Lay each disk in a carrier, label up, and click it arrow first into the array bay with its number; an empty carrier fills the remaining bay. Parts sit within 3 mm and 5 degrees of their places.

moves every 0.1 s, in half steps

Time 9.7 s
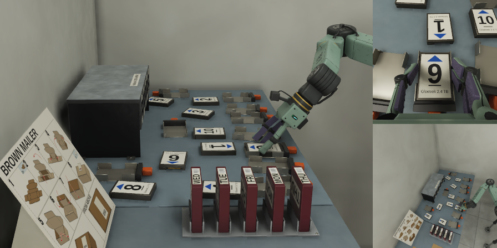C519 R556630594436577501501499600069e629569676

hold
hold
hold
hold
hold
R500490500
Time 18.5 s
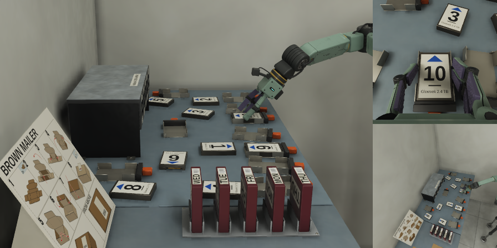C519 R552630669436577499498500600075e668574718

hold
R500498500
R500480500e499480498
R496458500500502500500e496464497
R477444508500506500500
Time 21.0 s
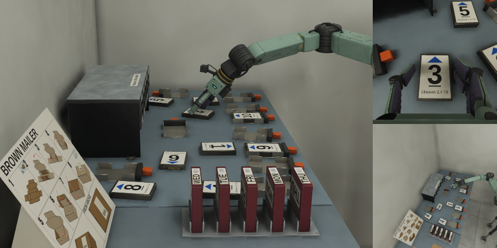C519 R510630683440576523535500593081e627573709

hold
hold
R500500500499500498479
hold
hold
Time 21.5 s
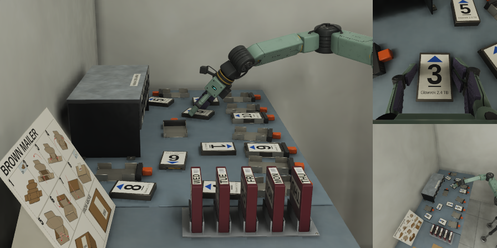C519 R510631683440577523536500593071e627573709

hold
hold
hold
hold
hold
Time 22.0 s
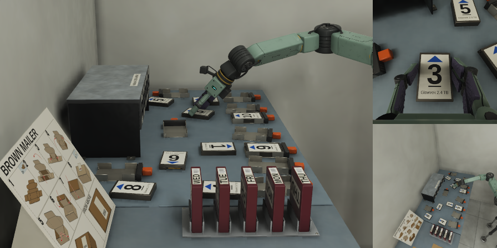C519 R510631683440577523536500593069e627573709

R500496500
R500478500
R504456503
R526446513500494500500
R550448529501486502500
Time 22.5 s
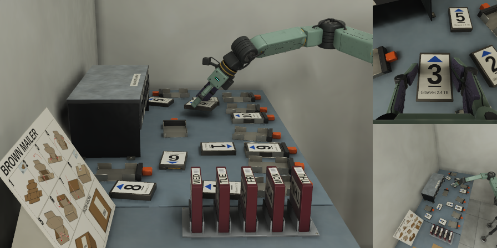C519 R513622685439577521533500595069e630569710

R578466546501478502500
R599484555500474500500e633492534
R600502548498476501500e627502523
R587510534500482500500e608506513
R568518515499488498500e576510506
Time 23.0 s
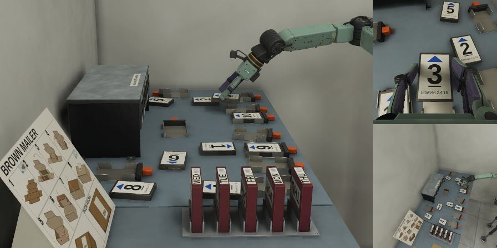C519 R537620696436576509514500599069e660568717

R549520505e551506501
R527514499
hold
hold
hold
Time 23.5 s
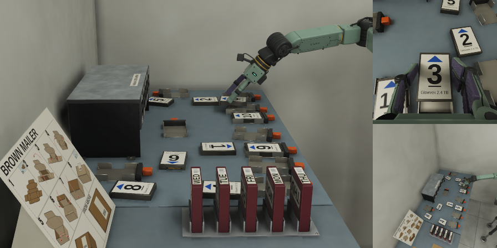C519 R541623696436577508513500599069e667569717

R523506501501500506500
R543514499503500510500
R537516498
R520516496
R510516497499500498500
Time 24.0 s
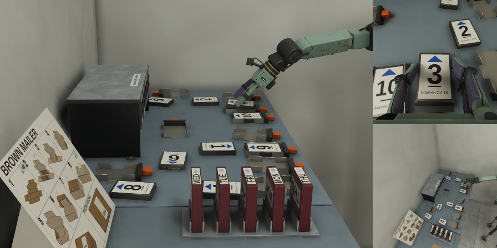C519 R548626695433574509513499599069e675573717

R509514500
R504516500499500494500
R498516501499500489500
R497510499
R500502500
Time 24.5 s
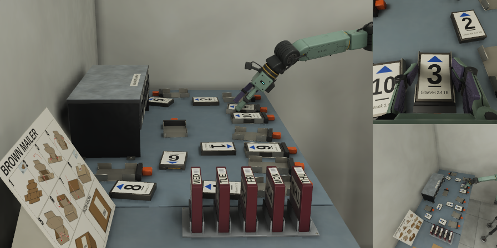C519 R549630695437577508513500599069e673573717

hold
hold
R500500500500500500512
hold
hold
hold
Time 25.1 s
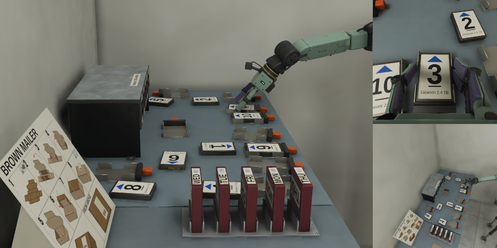C519 R549630695437577508513500599081e673573717

R500498500
R500480500
R496460502
R483446514500498500500
R464442529500494500500
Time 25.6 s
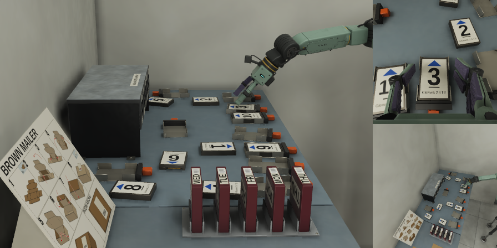C519 R547623697437577508512500599081e673568717

R439450552500490500500
R420462570498486501500
R408478578498484501500
R408492578501484502500
R419508568501488502500
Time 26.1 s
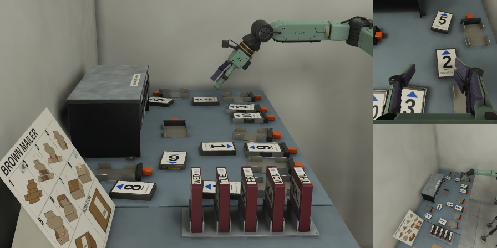C519 R524614716436577498498500600081e652571717

R437524555501490502500
R464536534
R482540517501498502500
R494526506
hold
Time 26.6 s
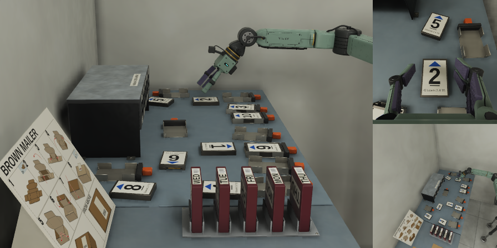C519 R517621722436577496494501600081e646577716

hold
hold
R502524499
R502544499
R500546500
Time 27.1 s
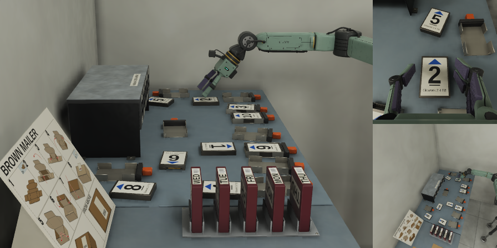C519 R517626722436577496494500600081e647579716

R500534500
R499518498
hold
R500500500
hold
R500500500500500500479
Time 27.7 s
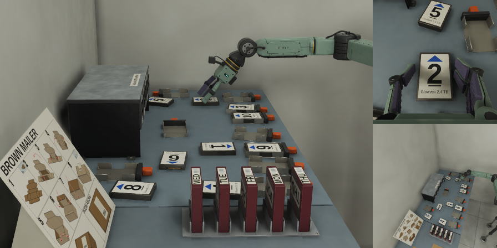C519 R517631722436577496494500600081e647581716

R500500500
hold
hold
hold
hold
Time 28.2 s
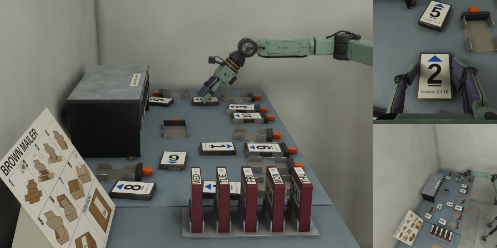C519 R517631722436576496494500600070e647581716

hold
hold
R500496500
R500482500
R503464501
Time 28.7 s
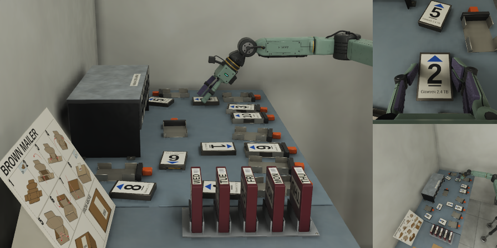C519 R517628722436577496494500600069e647580716

R515450510
R533450523
R557466537
R574482546500500500500
R575496545
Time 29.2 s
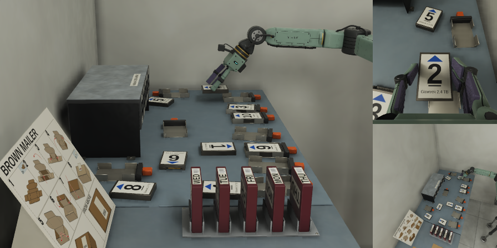C519 R529620730436577497495500600069e657577718

R566504532500500500500
R552514519
R539516508
R522510502
hold
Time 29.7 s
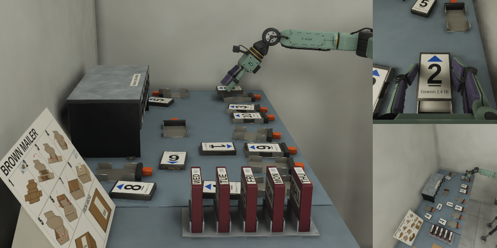C519 R541622734436576497495500600069e669580718

hold
hold
hold
R523508501498502505500
R543514504499504510500
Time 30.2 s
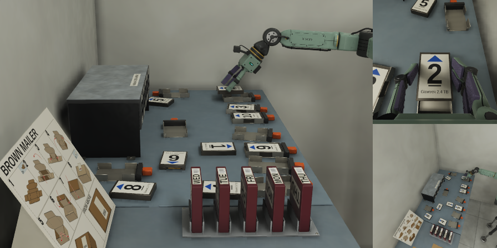C519 R543623734435576497495500600069e671580718

R539516504499502510500
R521516500
R511516499499500498500
R509516500500500496500
R504516500501500493500
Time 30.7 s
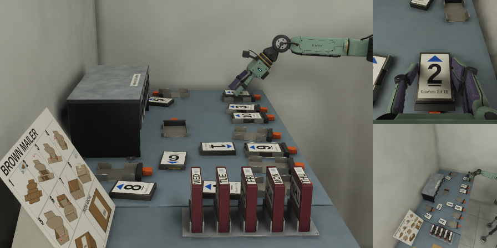C519 R549628735433574497496501600069e678584717

R500518500501500490500
R498510501
hold
hold
hold
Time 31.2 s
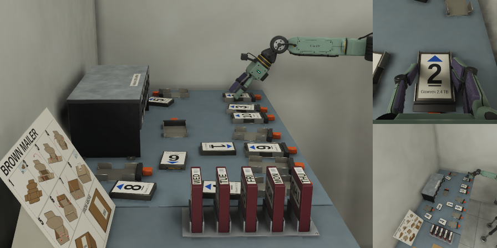C519 R549630735436577497496500600069e677583717

R500500500500500500512
hold
hold
hold
R500498500
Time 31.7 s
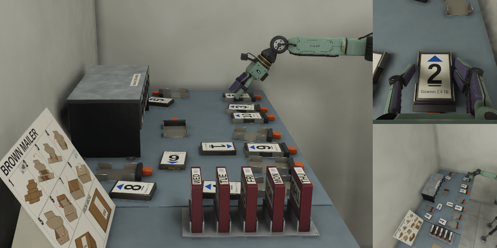C519 R549630735436577497496500600081e677583717

R499480498
R496460497
R482448496500502500500
R459444493500506500500
R426450486500510500500
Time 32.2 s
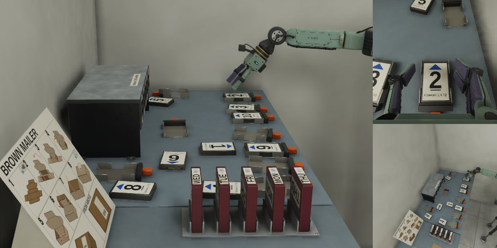C519 R545620734436576499498500600081e673577718

R401460482500514500500
R385470479500514500500
R383478478500516500500
R382484476501516502500
R383490478503516501500
